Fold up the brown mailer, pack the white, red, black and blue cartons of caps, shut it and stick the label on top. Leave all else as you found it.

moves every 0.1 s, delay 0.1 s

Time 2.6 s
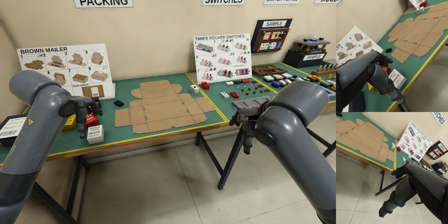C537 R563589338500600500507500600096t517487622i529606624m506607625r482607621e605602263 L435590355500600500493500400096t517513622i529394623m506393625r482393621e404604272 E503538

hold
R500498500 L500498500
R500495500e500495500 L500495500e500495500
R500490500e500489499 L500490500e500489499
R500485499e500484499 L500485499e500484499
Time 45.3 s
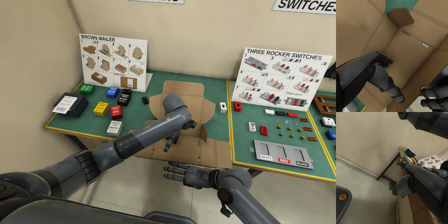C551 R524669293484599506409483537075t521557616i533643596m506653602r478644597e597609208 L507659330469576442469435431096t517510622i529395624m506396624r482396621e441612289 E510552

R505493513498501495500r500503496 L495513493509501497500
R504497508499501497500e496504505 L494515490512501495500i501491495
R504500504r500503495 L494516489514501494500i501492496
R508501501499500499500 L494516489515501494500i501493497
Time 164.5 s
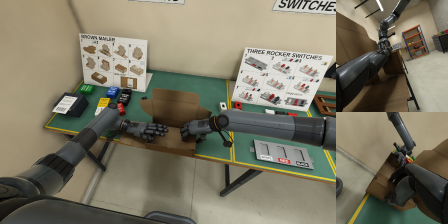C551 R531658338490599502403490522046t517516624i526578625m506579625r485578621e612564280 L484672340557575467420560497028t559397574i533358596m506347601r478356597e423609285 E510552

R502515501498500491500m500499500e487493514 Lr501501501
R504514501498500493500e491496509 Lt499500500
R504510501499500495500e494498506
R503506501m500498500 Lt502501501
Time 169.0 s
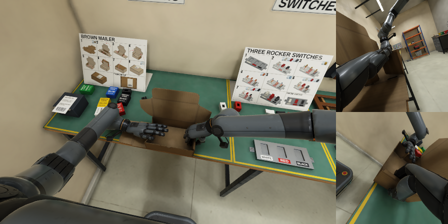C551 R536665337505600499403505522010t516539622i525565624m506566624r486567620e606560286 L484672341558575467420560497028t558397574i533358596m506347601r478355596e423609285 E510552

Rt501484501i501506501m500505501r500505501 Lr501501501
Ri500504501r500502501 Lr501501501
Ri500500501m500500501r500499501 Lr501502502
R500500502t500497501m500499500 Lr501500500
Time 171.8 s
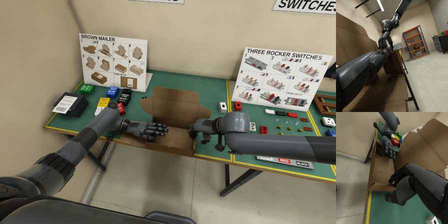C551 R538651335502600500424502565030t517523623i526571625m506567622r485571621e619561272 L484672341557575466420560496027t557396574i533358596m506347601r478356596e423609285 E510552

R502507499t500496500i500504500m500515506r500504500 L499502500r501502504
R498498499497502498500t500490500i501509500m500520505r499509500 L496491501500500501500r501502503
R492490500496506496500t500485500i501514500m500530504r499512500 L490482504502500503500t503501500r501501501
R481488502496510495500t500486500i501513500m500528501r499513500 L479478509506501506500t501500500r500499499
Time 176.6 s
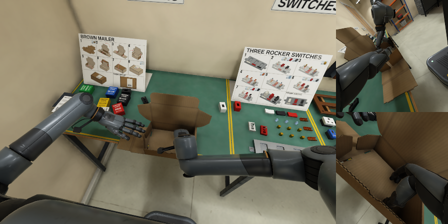C551 R516667335504600497501503600059t517509624i527583625m506586625r484588621e595589280 L452657342517598497402517514028t558397574i533358596m506347601r478356597e394595269 E510552

R494514502i501507500
R497517499i501509500 L499501501
R498517497i501512500m500502500
Ri501513500m500503500
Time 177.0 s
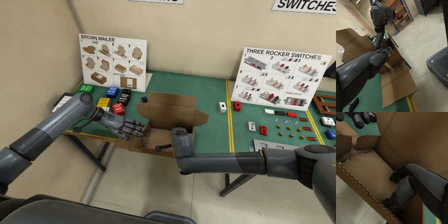C551 R514667338504600498501502600062t516505624i527581624m506587624r484588621e592590282 L451657342517598497402517514028t558397574i533358596m506347601r478356597e394595270 E510552

Ri501514501
Ri501515500
R500516498i501515500e496499503 L493504506500500503500
R504516498495499498500i501515500 L484506512501500510500
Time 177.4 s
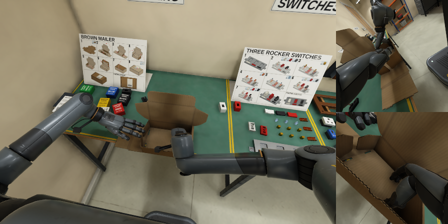C551 R513667337503600499500501600066t516505624i527585624m506590624r484588621e592591282 L451657342517599497402517514028t558397574i533358596m506347601r478356597e395595270 E510552

R505515498496499498500i501514500m500499501 L480507516502500515500
R507514498497500498500i501514499 L485507514502500516500
R507514500m500499500 L495507510501500517500
R507513501 L507505505501500517500
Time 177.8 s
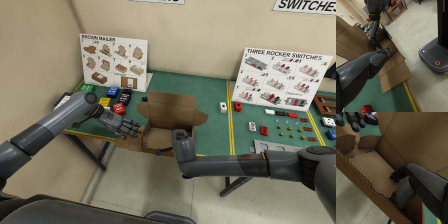C551 R514667336503600502499498600068t516506624i528592625m506589625r484588621e594590281 L444660347495600500401495514028t558397574i533358596m506347601r478356597e394592273 E510552

Ri500497500 L511503502502500514500
R507512498497501498500i499492501 L508501501
Rt500502500i499489501m500501502
Ri499488501 L501500501500500500500
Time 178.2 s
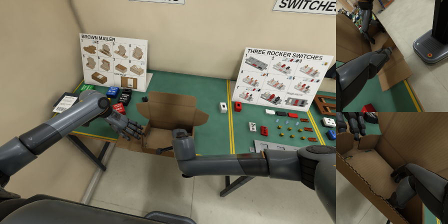C551 R515668336504600500500500600072t517503624i528598624m506587623r484588621e594590281 L446661347480598503403480514028t558397574i533358596m506347601r478356597e395591276 E510552

Ri499487500m500502502
R505512497t501503500i499486500
Rt501504500i499486500m500504502 L500501501
R505512497t501504500i499488500m500504502 L501501501500500501500
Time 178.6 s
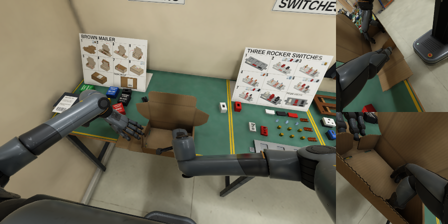C551 R515668336504600501500499600068t517503623i528590624m506587624r484588621e594590281 L447661347480598503403480514028t558397574i533358596m506347602r478356597e395591275 E510552

R504512497t501504500i499489501m500504502 L512499500500500504500
Rm500505502 L525497499501500508500
Rt500503500 L529496497501500509500
L526497493501500508500i500500501
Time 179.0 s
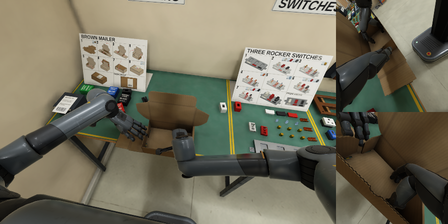C551 R515667336504600501500499600065t517506623i527588624m506587624r484588621e594590281 L453660346472596504405472513028t558397574i533358596m506347602r478356597e396592277 E510552

Ri499492501m500506502 L518499489500500505500
L511500486i500499500r500500501
Rt500501501m500507502 L506501487
Rt500499500m500507501 L505501493r500499500
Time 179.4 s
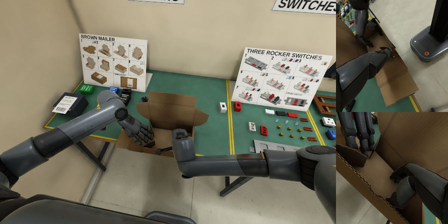C551 R514667336504600502500498600063t517507623i527588625m506587625r484588621e594590281 L459659340466594504407466513028t558397574i533358597m506347602r478356598e398594278 E510552

Rt500498500m500507501 L504501503i500500499
R505513498t500497500m500508501 L504501513i500499498r500501501
L504501521i500498497r500500499
L504501524
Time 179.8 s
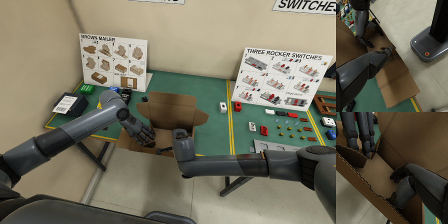C551 R515667336504600502500498600065t517505624i527588625m506587625r484588621e594590281 L460659342467594504407466513027t558397574i533360600m506347602r478358600e399594279 E510552

Ri499493500 L504501524i500497495r500497495
Rm500509500 L504501521i500496495r500496494
L501500512i500497496r500496494
Rm500509500 L497498501r500496494
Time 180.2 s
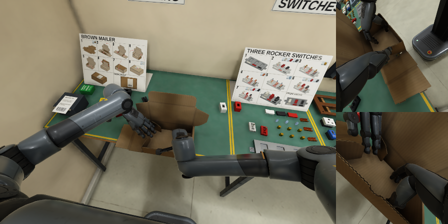C551 R515667336504600502500498600067t517505624i527588625m506589625r484588621e594590281 L462659351467594504407466513028t558397574i533359599m506347602r478358600e403595285 E510552

L490495493500500498500r500497493
Rm500503501 L484492490499500495500r500497493
Rm500501501 L476488492499499490500r500500497
Rm500500501 L471486494498499485500r500496493
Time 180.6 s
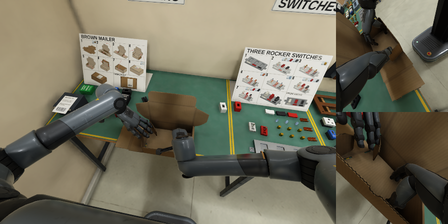C551 R514667336504600502500498600069t517504624i527587625m506594625r484588621e594590281 L455655347474597504404474513027t558397574i533359599m506347602r478356594e397592279 E510552

Rt500501500i499494501m500499501 L467492489498498483500r500498499
Rm500498501 L465500482498497482500r500498500
L464508473498496482500r500502506
Ri500495500m500497500 L465513469498495483500r500503504
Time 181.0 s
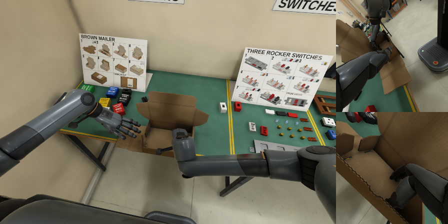C551 R515667336504600502500498600069t517505624i527587625m506593625r484588621e594590281 L443653341498600501401497511027t558397574i533359599m506347602r478353593e390588269 E510552

Ri500496500m500496500 L477510479498497489500r500503503
Rm500495500 L492505493r500501501
L501502501499500500500
Ri500496500m500494500
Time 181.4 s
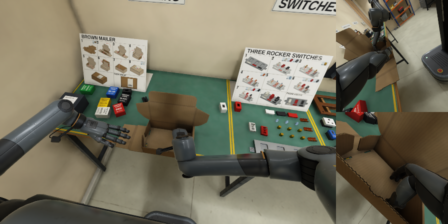C551 R515667336504600502500498600068t517505624i527587625m506592625r484588621e594590281 L436656333511599499401511507027t558397574i533359599m506347602r478356597e387587257 E510552

Ri500497500m500494500 L500502500
R504513496495500498500m500493500 L491513487500498500500
Ri500498501m500493500 L482527473500495500500
L481536467499494498500
